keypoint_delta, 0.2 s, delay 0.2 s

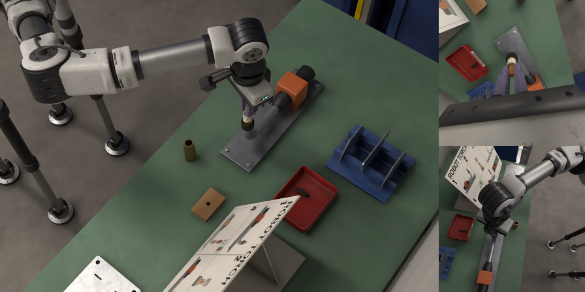R 23 1084 708, 1 100 0, -54 0 84, 10. Camera 1265, -3 87 49, 100 3 0

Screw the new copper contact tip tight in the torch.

R500500500476500507521500495
